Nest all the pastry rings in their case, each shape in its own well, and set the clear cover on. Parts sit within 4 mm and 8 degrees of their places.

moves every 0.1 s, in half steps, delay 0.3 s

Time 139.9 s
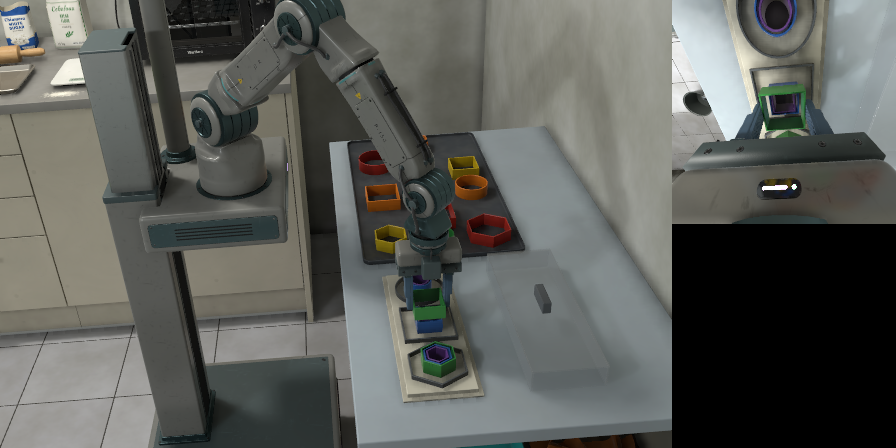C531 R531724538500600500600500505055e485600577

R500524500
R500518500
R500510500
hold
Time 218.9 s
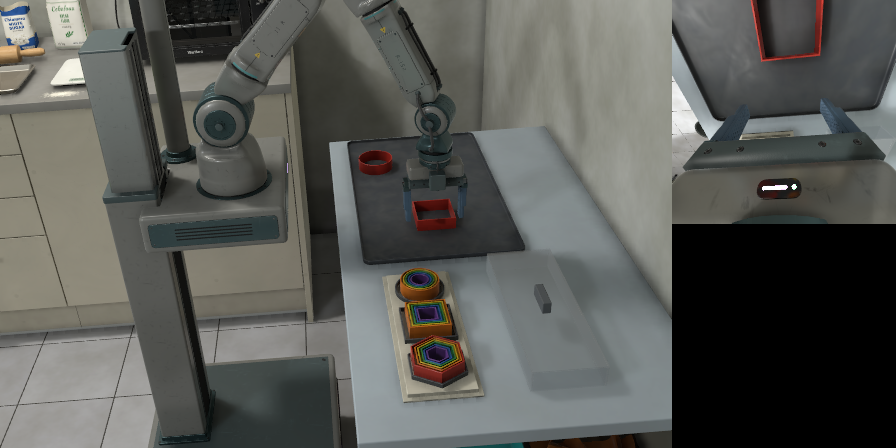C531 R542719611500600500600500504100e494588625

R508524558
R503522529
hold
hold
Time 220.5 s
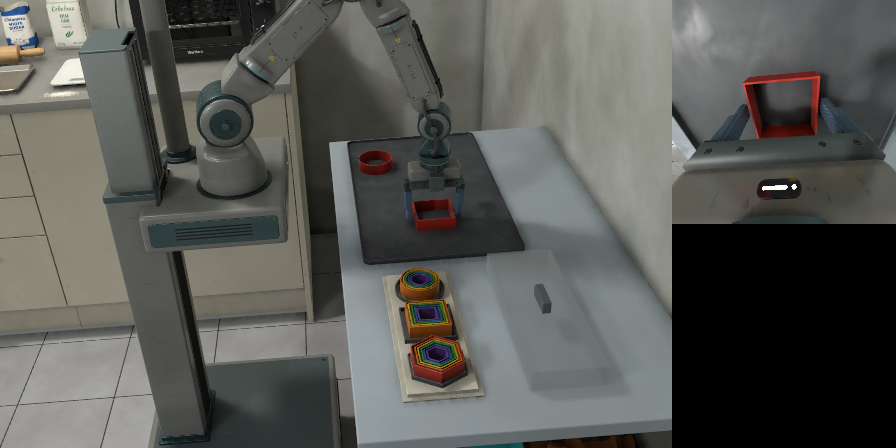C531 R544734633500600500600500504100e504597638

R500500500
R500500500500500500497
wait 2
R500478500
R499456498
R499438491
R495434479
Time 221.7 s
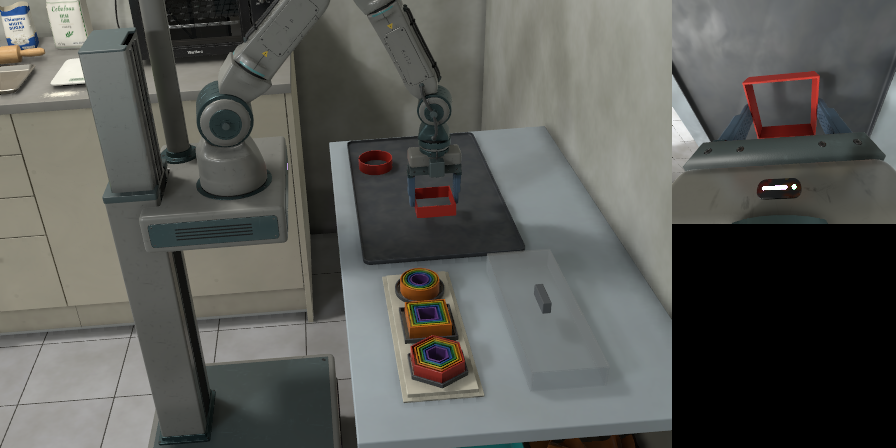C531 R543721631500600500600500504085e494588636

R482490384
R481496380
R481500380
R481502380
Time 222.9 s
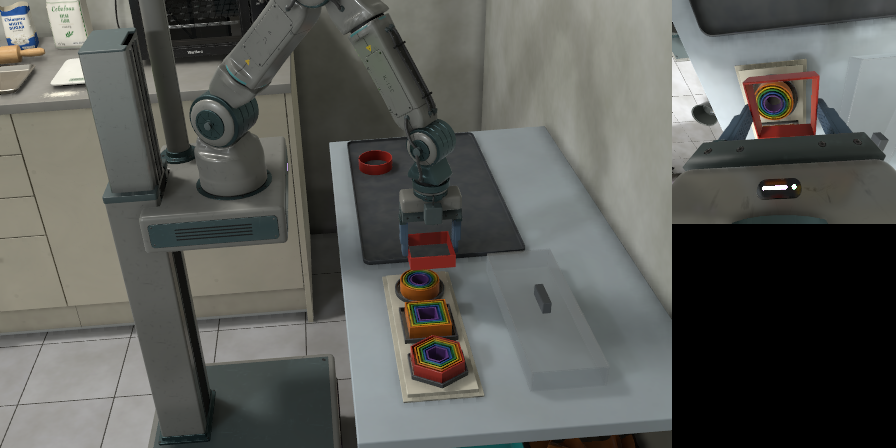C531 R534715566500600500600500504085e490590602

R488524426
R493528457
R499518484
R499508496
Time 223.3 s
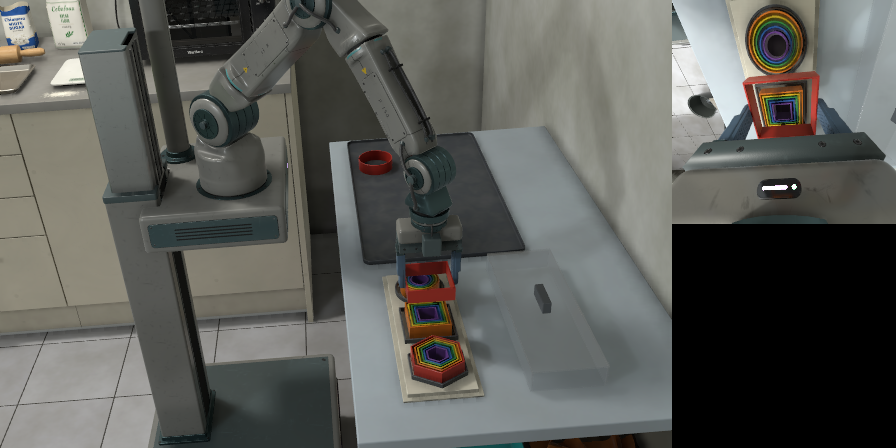C531 R531717543499600500600501504085e490596589

hold
hold
hold
R500510500
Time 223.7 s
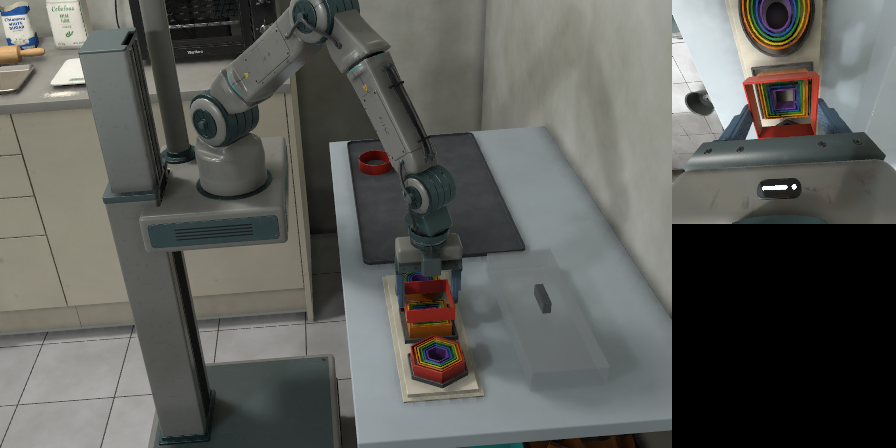C531 R531721537500600500600500504085e491600584

R500522500
R500530500
R501530502
R500530500
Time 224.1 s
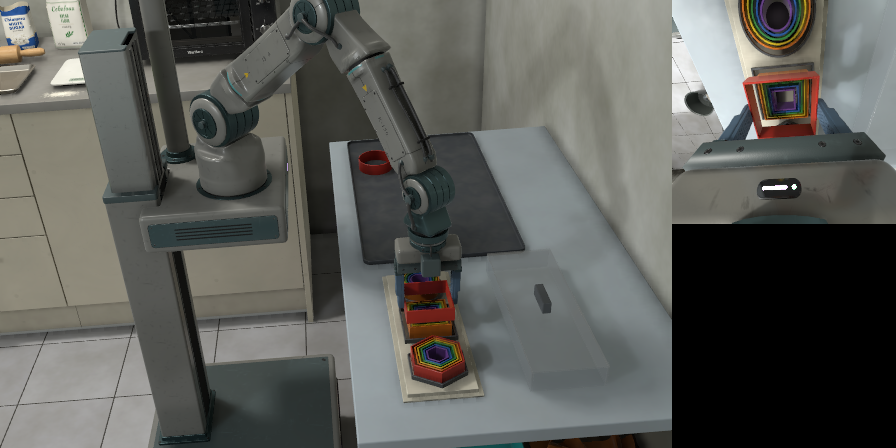C531 R530722538500600500600500504085e491600584

R500528500
R500526500
R501518502
R500510500
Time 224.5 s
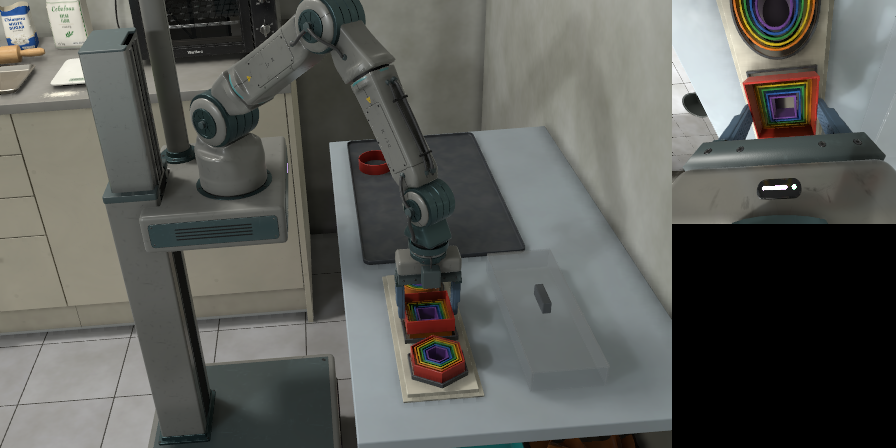C531 R530728537500600500600500504085e493603582

hold
hold
hold
R500500500500500500509
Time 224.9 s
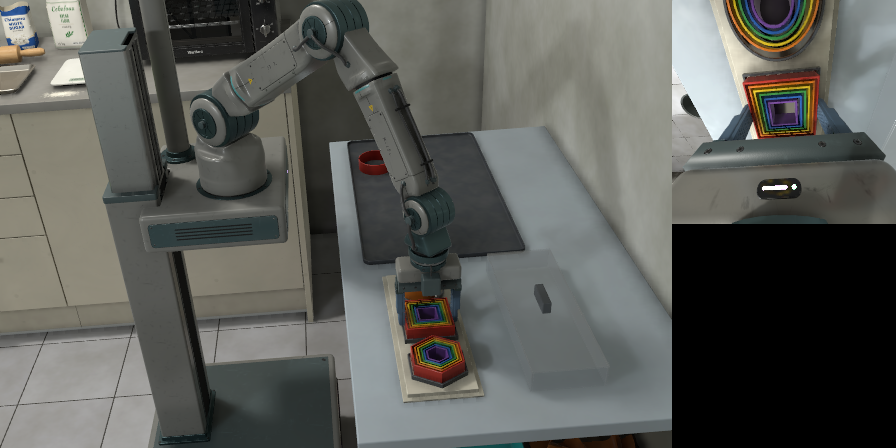C531 R531732538500600500600500504085e495606581

hold
hold
hold
R501490502
R499470503
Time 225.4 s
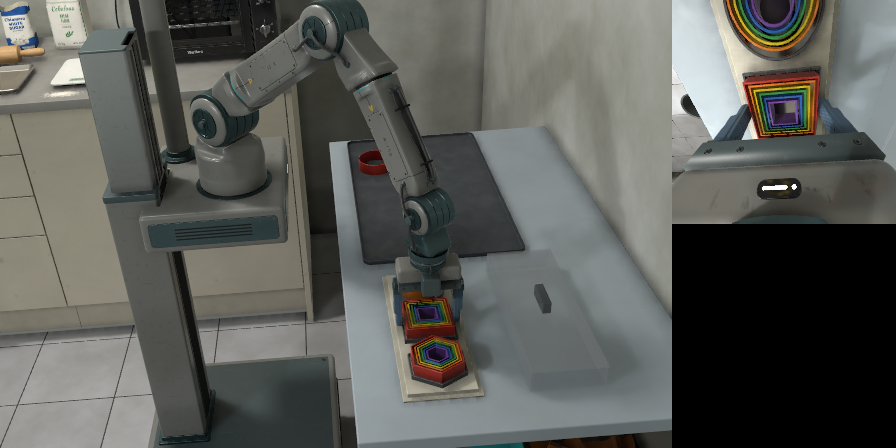C531 R531732537500600500600500504094e494606581

R499454513
R497450531
R494458559500500500506
R491468586
R491480608
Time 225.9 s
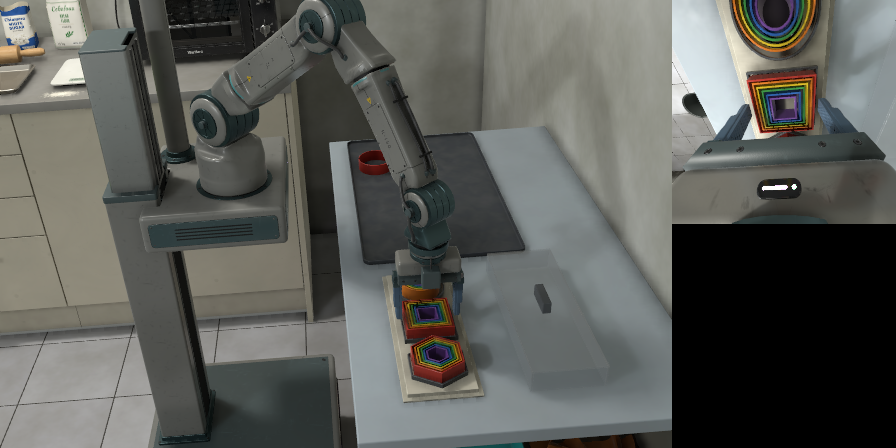C531 R530725539500600500600500504094e492600585

R492490617
R491498619
R489500619
R489500619
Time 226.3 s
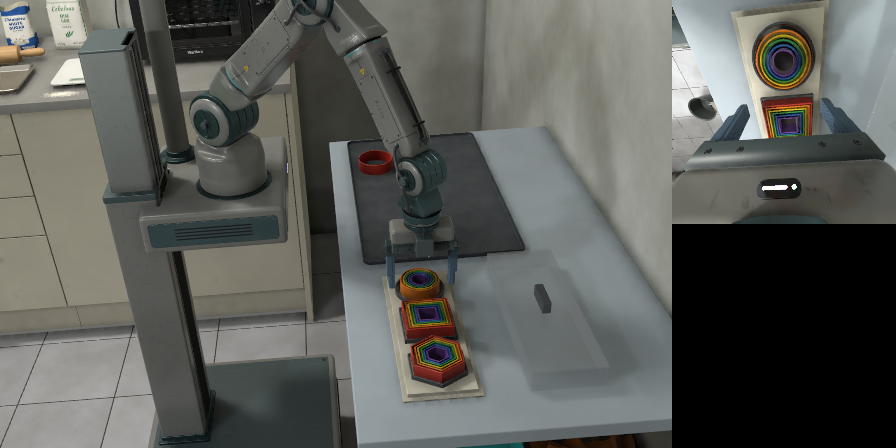C531 R529720554500600499600500504100e490593594

R490500620
R490500620
R490500620
R489498619
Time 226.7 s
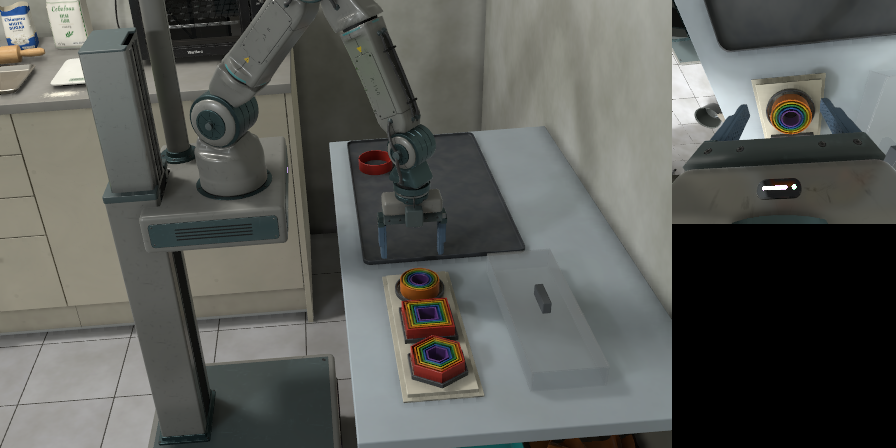C531 R526720578500600499600500504100e489587607

R489500619
R490500620
R490500620e488492561
R490500620
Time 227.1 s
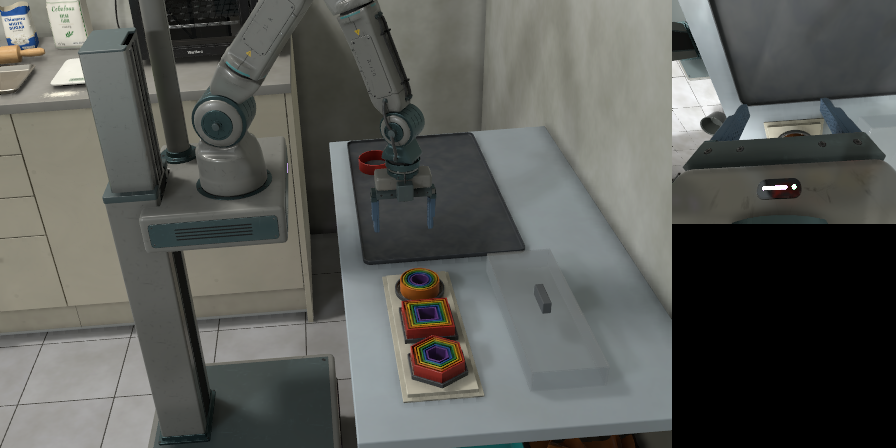C531 R524720603500600499600500504100e487583621

R490500618
R489500619
R490500620
R489500619
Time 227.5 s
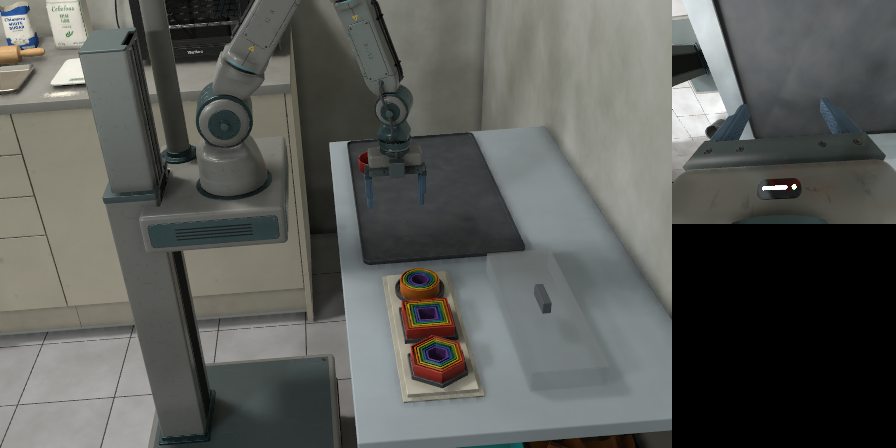C531 R521720630500600499600500504100e484581638

R490500618
R491500619
R491498619
R490500620
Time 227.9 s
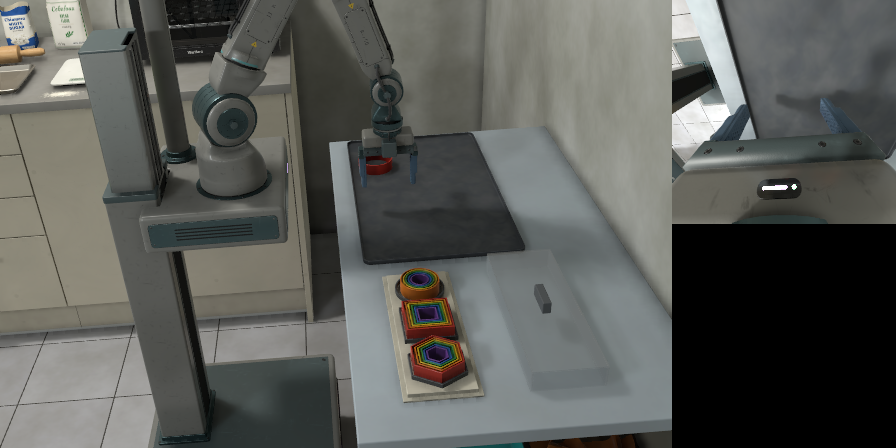C531 R519720651500600499600500504100e481582649

R489502619
R489506616
R490512610
R494518591
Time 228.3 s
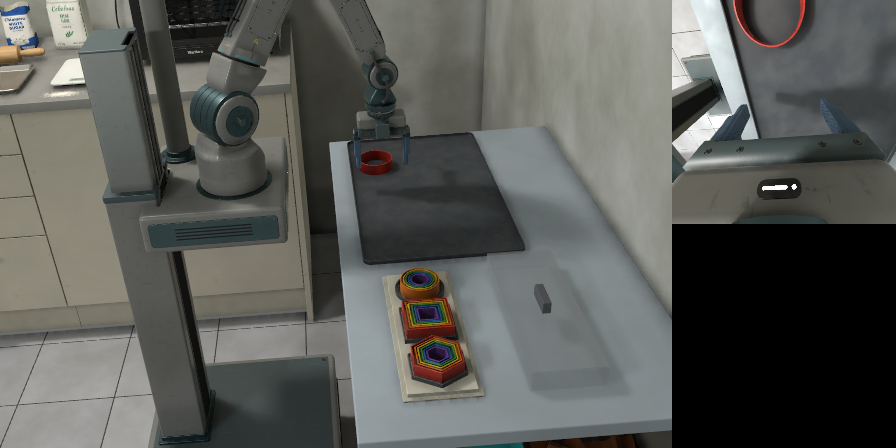C531 R517720676500600499600500504100e477584663

R495524561
R499522530
R498512511
hold
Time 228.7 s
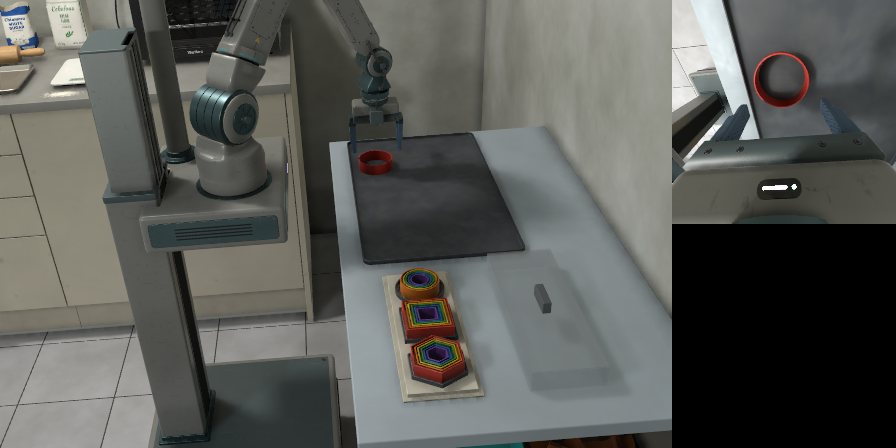C531 R514722698499600500600501504100e474589676

hold
hold
R501520497
R499540498
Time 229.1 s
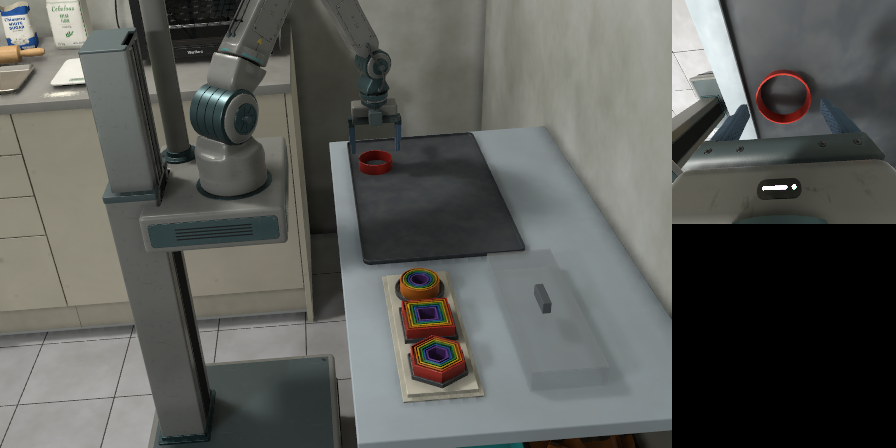C531 R514725702499600500600501504100e474591679

R499546498
R500538500
R499522498
R500508500
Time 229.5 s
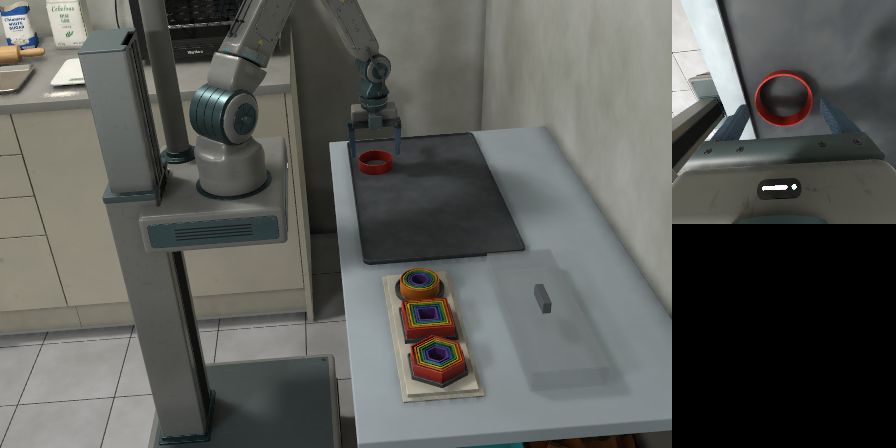C531 R514730701499600500600501504100e478595681

hold
R500498500500500500483
hold
hold
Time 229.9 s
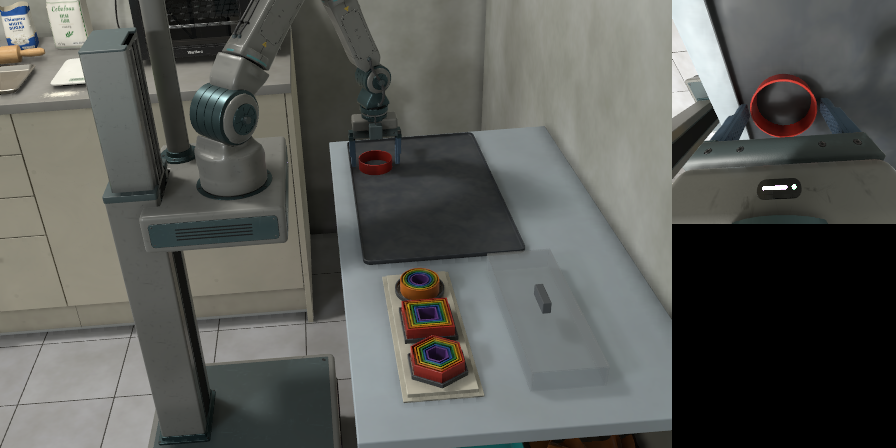C531 R514734701499600500600501504100e479597682

hold
hold
R500500500500500500495
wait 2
R499480498
R499458498
R500440493e473460470
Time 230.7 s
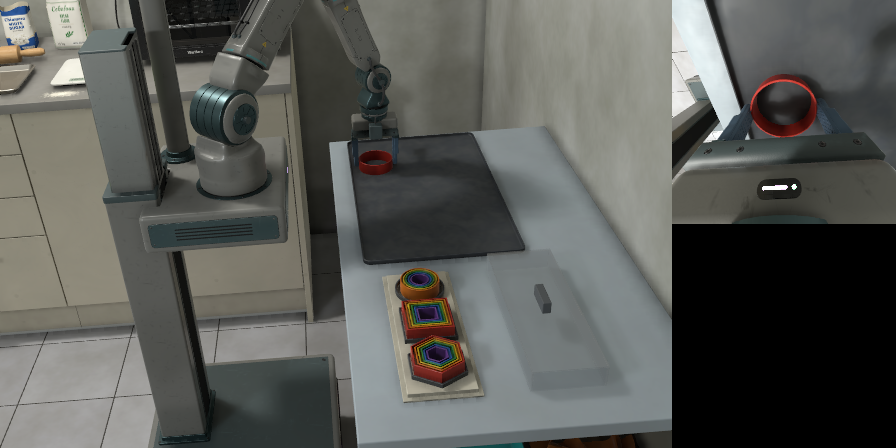C531 R514734702499600500600501504087e479597682

R502436482
R504440463
R505450443
R508464422
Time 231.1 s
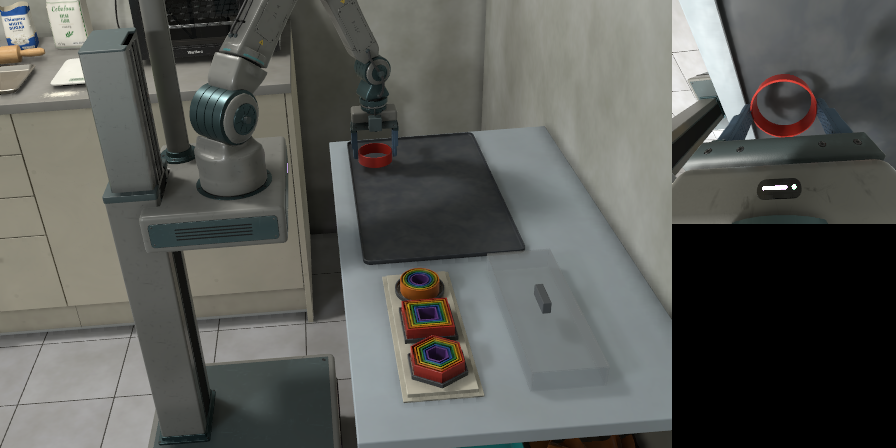C531 R514727701500600500600500504087e476592679

R510478404
R511488391
R512496386
R511500384
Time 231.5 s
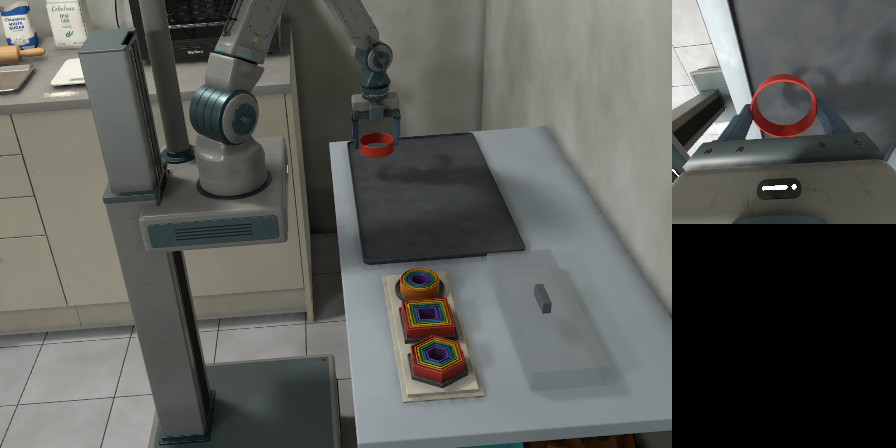C531 R515716691500600500600500504087e472584669

R513500383
R511498384
R511500384
R511500384
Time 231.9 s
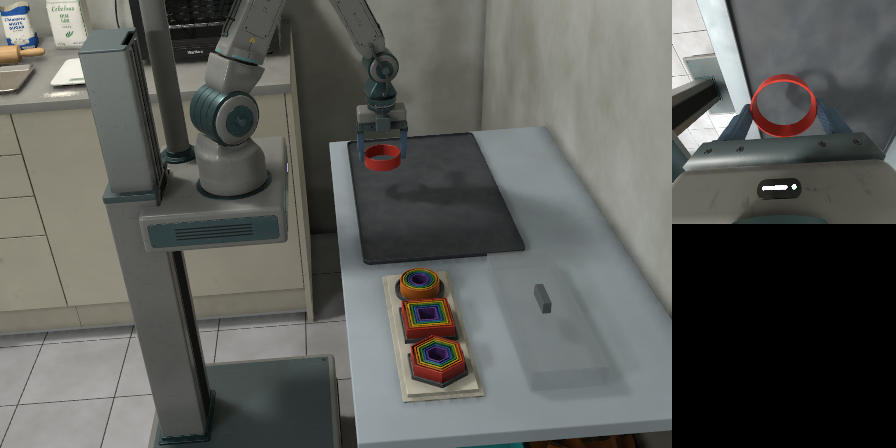C531 R518715668500600500600500504087e475580657

R512500386
R511500384
R511500384
R513500383
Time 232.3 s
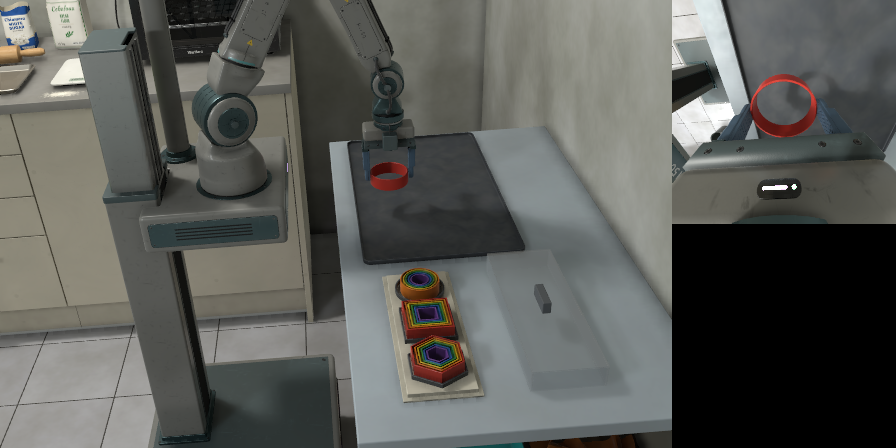C531 R520715645500600500600500504087e478579645

R512500386
R512500386
R512500386
R511500384
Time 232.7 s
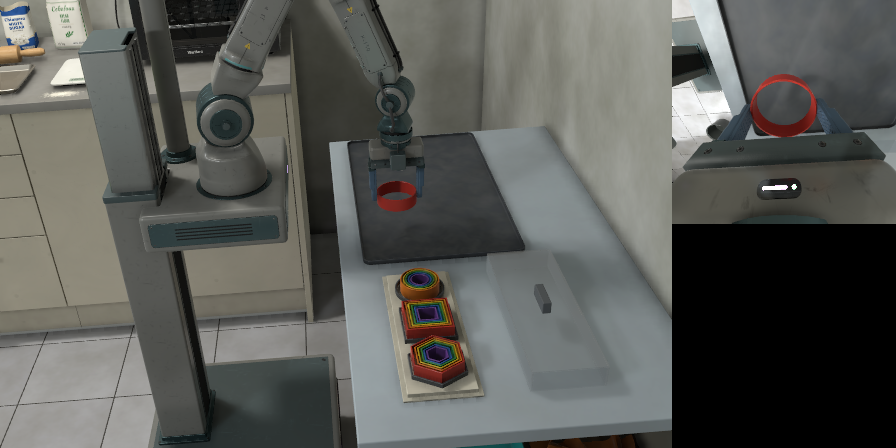C531 R523715621500600500600500504087e482579633

R511500384
R513500383
R512504386e513522433
R511512391
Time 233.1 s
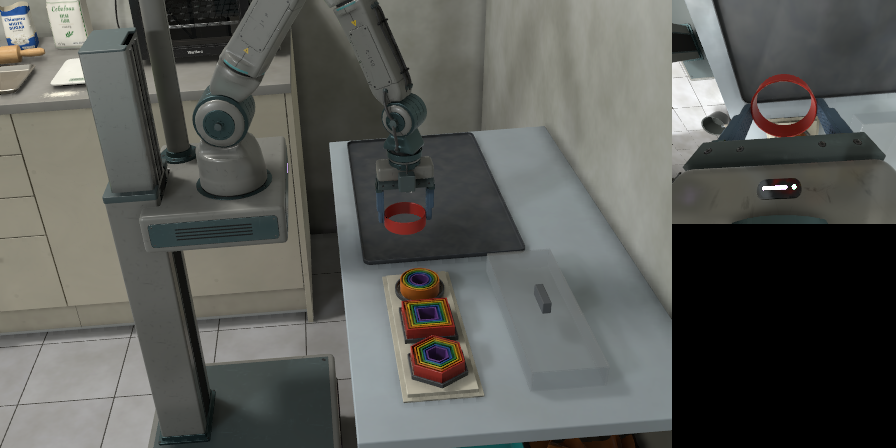C531 R526715598500600500600501504087e485582621

R509518402
R507524432
R505526461
R502518484
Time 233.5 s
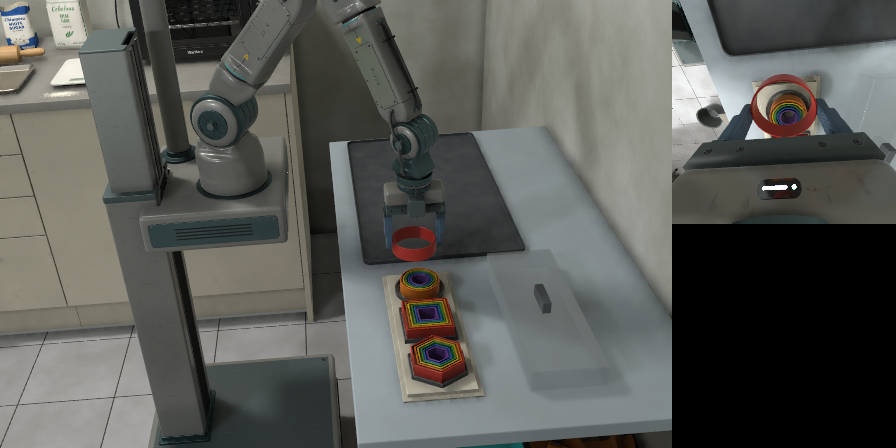C531 R528716575499600500600501504087e488586608

R501508494
hold
hold
R501510502
